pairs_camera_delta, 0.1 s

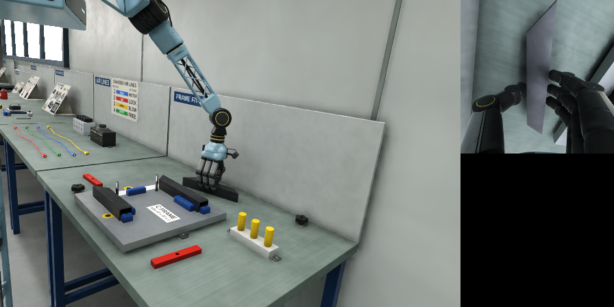R -77 123 1280, -13 97 19, -48 10 -87, 38, tips 0 -32 176, 30 29 178, 0 29 178, -30 29 178. Camera 481, 10 -97 -24

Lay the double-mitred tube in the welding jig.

position x=+0 y=+0 z=+0 grip=-18 thumb thumb_x=+0 thumb_y=+26 thumb_z=-10 index index_x=+0 index_y=-13 index_z=-4 middle middle_x=+0 middle_y=-13 middle_z=-4 ring ring_x=+0 ring_y=-12 ring_z=-3
